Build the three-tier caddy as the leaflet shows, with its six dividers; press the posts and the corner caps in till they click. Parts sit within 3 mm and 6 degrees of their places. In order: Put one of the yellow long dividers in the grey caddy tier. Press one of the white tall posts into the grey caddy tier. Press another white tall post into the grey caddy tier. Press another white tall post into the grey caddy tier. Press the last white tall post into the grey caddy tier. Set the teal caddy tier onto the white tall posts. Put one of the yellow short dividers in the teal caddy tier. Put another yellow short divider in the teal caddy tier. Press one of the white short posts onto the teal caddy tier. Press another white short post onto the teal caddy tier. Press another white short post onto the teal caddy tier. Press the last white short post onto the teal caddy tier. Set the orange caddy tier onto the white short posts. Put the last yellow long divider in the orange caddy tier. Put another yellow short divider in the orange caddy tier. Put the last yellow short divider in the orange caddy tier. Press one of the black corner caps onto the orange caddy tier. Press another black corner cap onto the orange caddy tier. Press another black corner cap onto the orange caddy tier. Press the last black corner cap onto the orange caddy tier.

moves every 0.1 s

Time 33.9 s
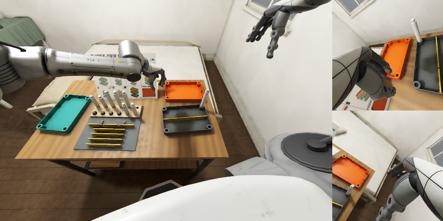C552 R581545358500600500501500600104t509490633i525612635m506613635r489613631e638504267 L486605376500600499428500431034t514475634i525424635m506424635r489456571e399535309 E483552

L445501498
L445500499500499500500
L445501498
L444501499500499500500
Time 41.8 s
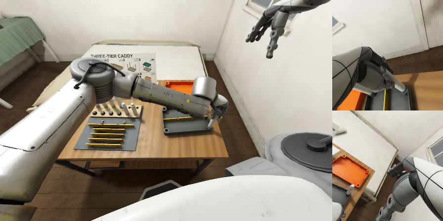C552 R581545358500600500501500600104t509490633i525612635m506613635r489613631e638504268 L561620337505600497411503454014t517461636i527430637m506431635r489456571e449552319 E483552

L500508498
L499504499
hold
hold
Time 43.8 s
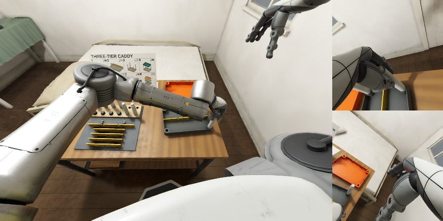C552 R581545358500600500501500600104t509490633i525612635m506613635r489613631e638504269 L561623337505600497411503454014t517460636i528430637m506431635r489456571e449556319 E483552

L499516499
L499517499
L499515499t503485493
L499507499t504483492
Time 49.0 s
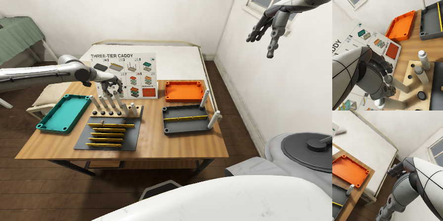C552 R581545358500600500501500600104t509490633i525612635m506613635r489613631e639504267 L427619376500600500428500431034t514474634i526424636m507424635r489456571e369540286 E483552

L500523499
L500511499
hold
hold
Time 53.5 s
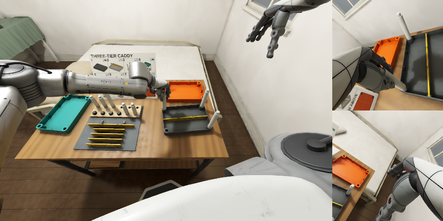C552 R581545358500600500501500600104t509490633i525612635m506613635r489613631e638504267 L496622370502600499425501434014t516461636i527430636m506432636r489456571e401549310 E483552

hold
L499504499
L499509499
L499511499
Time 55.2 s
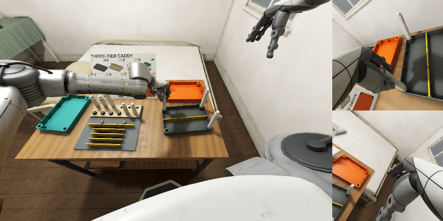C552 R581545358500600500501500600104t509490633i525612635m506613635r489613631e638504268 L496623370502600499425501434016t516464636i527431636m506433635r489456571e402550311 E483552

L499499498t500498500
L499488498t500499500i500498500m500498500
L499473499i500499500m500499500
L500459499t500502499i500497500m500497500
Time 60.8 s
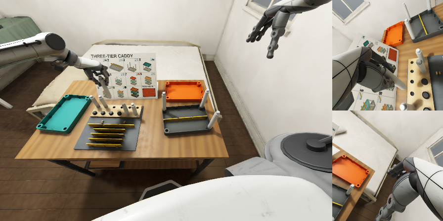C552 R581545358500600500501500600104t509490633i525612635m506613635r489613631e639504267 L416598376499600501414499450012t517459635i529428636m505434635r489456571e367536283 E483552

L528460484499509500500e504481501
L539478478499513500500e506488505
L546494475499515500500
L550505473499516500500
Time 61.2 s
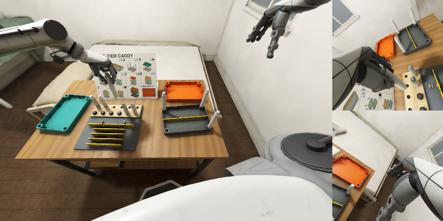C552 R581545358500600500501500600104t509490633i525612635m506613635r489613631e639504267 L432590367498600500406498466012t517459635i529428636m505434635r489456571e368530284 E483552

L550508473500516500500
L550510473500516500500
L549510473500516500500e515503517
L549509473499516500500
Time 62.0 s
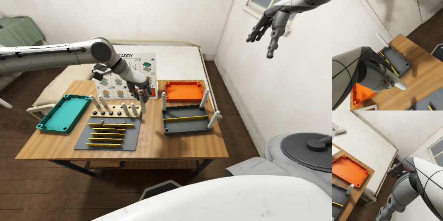C552 R581545358500600500501500600104t509490633i525612635m506613635r489613631e639504267 L474599345497600501401496511012t517459635i529428636m505434635r489456571e381534297 E483552

L549509473500516500500
L549511473500516500500
L547515474500515500500
L540525477500513500500
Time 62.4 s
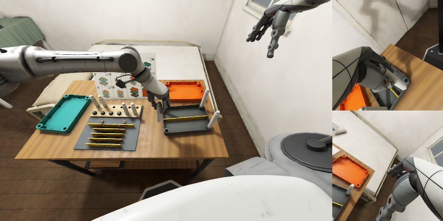C552 R581545358500600500501500600104t509490633i525612635m506613635r489613631e638504268 L493604335496600502406496533012t517459635i529428636m505434635r489456571e394537307 E483552

L531533481500510500500e528522516
L518532488500506499500e519520511
L508525494501503499500e509515505
L501514498
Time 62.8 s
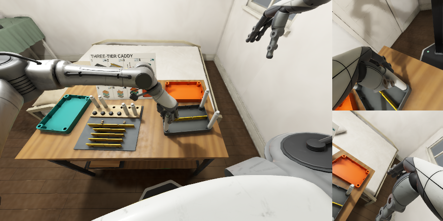C552 R581545358500600500501500600104t509490633i525612635m506613635r489613631e638504267 L500617331496600502409496540012t517459635i529428636m505434635r489456571e402545311 E483552

L500504499
hold
hold
L497500502497500497500
L495501504495500494500
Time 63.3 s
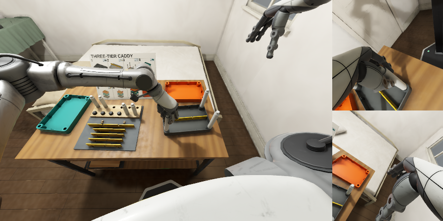C552 R581545358500600500501500600104t509490633i525612635m506613635r489613631e638504268 L500618332497600501409497540012t517459635i529428636m505434635r489456571e402547311 E483552

L496503503
L498505501
L500507499
L500509498
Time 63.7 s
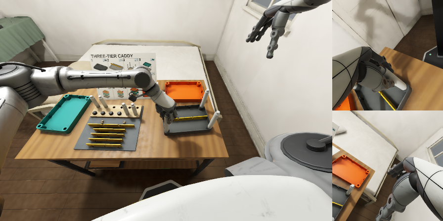C552 R581545358500600500501500600104t509490633i525612635m506613635r489613631e638504267 L500620333502600498409502540012t517459635i529428636m505434635r489456571e401551310 E483552

L500506498
hold
hold
hold
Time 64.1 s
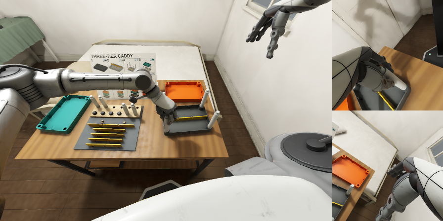C552 R581545358500600500501500600104t509490633i525612635m506613635r489613631e638504267 L500622333501600498409502540012t517459635i529428636m505434635r489456571e401552310 E483552

L499505499
L499510499
L499511499
L499513499
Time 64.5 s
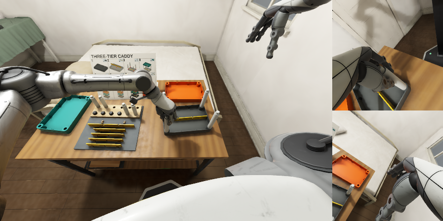C552 R581545358500600500501500600104t509490633i525612635m506613635r489613631e638504268 L500623333502600498408503540011t517459635i529428636m505434635r489456571e401553311 E483552

L499513499e503505501
L499511498t502490496
L500506498t503485493
L499500499t504482491
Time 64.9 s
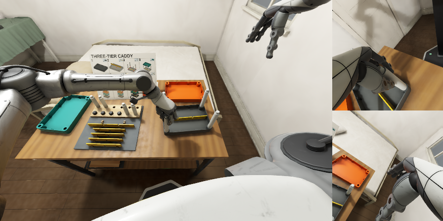C552 R581545359500600500501500600104t509490633i525612635m506613635r489613631e638504268 L500623333502600498409503540012t517461635i529430636m505436634r489456571e401553311 E483552

L498499499t505475489
Lt507467485
Lt507466484
hold
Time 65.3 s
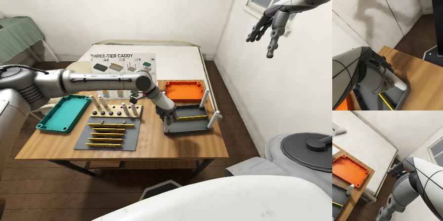C552 R581545358500600500501500600104t509490633i525612635m506613635r489613631e638504268 L500623333502600498409503540011t517460634i529429636m505435635r489456571e401552310 E483552

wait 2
Lt504481493i497509498m500505498
Lt500498500i500501500m500501500
Lt500501500i500499500m500499500
L500498499
L499485499t500500499i500499500m500499500
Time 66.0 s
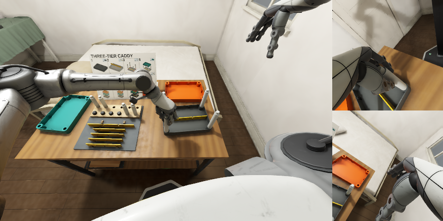C552 R581545358500600500501500600104t509490633i525612635m506613635r489613631e638504267 L500622333501600498409502540015t516462635i529427636m505434635r489456571e401552310 E483552

L499470499t500500499m500499500
L499456498t499504500i500496500m500495500e498475500
L498452499t498510500i499494499m501490500e498470499
L486458502500499501500t498511500i497494499m502489500
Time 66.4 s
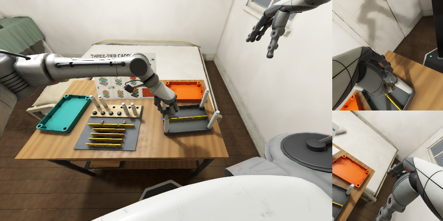C552 R581545358500600500501500600104t509490633i525612635m506613635r489613631e638504267 L499605333501600498408502540028t515468634i529422636m505426635r489456571e400543310 E483552

L471471505500498502500i497498499m501494500
L457490508501497503500i498502500m501500500
L449505511501497504500i499503500
L446514511501497504500t500501500i499503500e474501483
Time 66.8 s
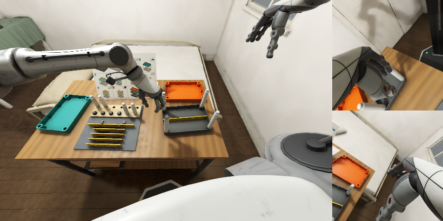C552 R581545358500600500501500600104t509490633i525612635m506613635r489613631e639504268 L481603337497600500407497536034t515474634i526422636m507424635r489456571e389539304 E483552

L446515511502496504500e474503482
L447516511502496505500e476503482
L447516511501497505500i500501500e479503483
L447516511501497505500
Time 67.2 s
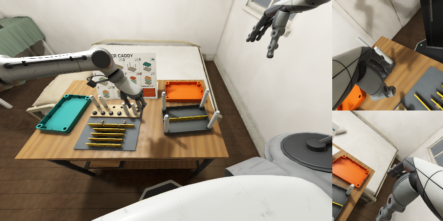C552 R581545358500600500501500600104t509490633i525612635m506613635r489613631e639504267 L459609342491600501405491532034t515474634i525424635m507424635r489456571e379540296 E483552

L447516511502497505500
L447516511502497505500
L446515511502496505500
L447515511501496504500e488503487
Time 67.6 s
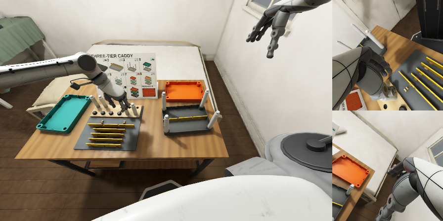C552 R581545358500600500501500600104t509490633i525612635m506613635r489613631e639504267 L437616347485599503405485526034t515474634i525424635m507424635r489456571e371542289 E483552

L447516511501497504500
L447516511502497505500
L447516511502497505500
L447515511501496505500
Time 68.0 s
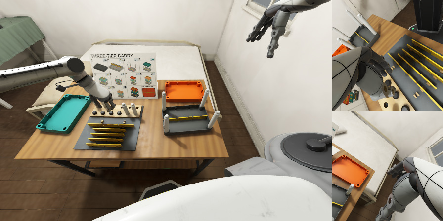C552 R581545358500600500501500600104t509490633i525612635m506613635r489613631e639504267 L415623353480598504405479522034t515474634i525424635m507424635r489456571e367545284 E483552

L447515511501497505500e497506497
L448516511502497505500e498506498
Re501505505 L448516511502497505500e501508501
L448516511501496505500e503512504
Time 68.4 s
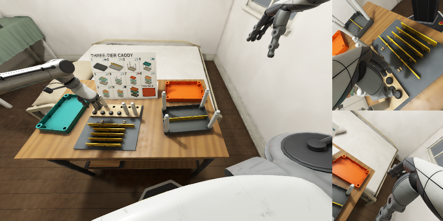C552 R581544358500600500501500600104t509490633i525612635m506613635r489613631e639504267 L393629358473596504405473517034t515474634i525424635m507424635r489456571e366547282 E483552

Re500498504 L448514512501496505500e505511506
L448516512501497505500e508513507
L449516511502497505500e510513512
L457516509501497505500
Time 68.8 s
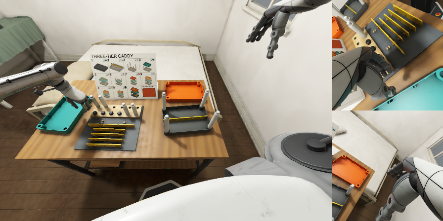C552 R581545358500600500501500600104t509490633i525612635m506613635r489613631e639504267 L371637363468595503406468512034t515474634i525424635m507424635r489456571e368553285 E483552

L467514507501498504500
L482508504
hold
hold
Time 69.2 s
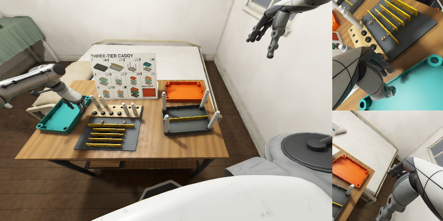C552 R581545358500600500501500600104t509490633i525612635m506613635r489613631e639504267 L364640364466594503407465511034t515474634i525424635m507424635r489456571e371556288 E483552

L501499499
hold
hold
hold
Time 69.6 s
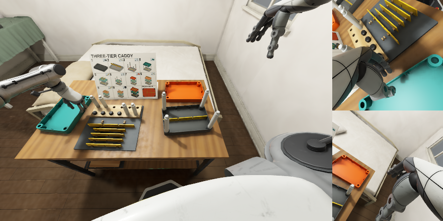C552 R581545358500600500501500600104t509490633i525612635m506613635r489613631e639504267 L364640364465594504407465511034t515474634i525424635m507424635r489456571e371556288 E483552

L501500500
hold
hold
hold
Lt500498500i500503500m500503500
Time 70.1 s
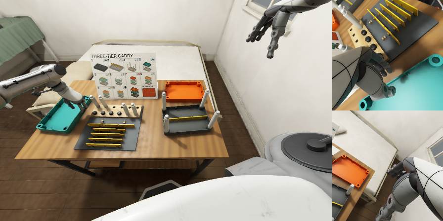C552 R581545358500600500501500600104t509490633i525612635m506613635r489613631e639504267 L365640365465594504407465511033t515474634i525424635m507424635r489456571e371556288 E483552

Lt501496500i500505500m500505500
Li500505500
Lt501496500i500505500m500505500
hold
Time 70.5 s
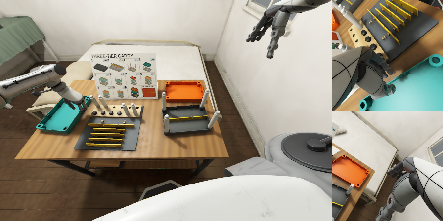C552 R581545358500600500501500600104t509490633i525612635m506613635r489613631e639504267 L365640365465594504407465511022t515470634i525431635m507430635r489456571e371556288 E483552

Lt500497500
Lt500493499i500504499m500503499r500500499
Lt500501500i501500500m500500501r501500500
Lt500499500i500501500m500501500
Lt500502501i500498501m500499501r500500501
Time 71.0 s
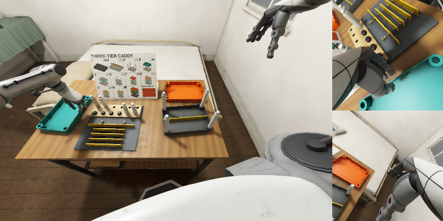C552 R581545358500600500501500600104t509490633i525612635m506613635r489613631e639504267 L365640365465594504407465511018t516467634i526433635m507432635r490456571e371556288 E483552

L500504499i500499500
L499514499i500499500m500499500
L499522499
L499525499
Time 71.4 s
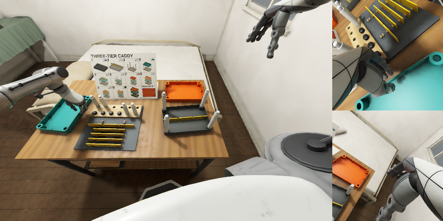C552 R581545358500600500501500600104t509490633i525612635m506613635r489613631e639504267 L364645365465594503407465511019t516467634i526432635m507432635r489456572e373560289 E483552

L500518499
L500508498501500501500
L500501498
hold
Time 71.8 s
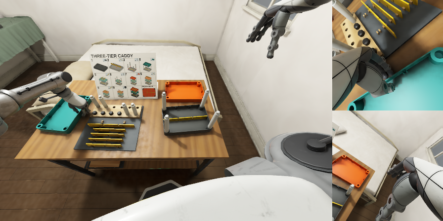C552 R581545358500600500501500600104t509490633i525612635m506613635r489613631e639504267 L364650365465593504407464510019t516467634i526432635m507432635r489456572e374563289 E483552

hold
hold
Lt500498500i500502500m500502500
Lt501494500i500505500m500505500
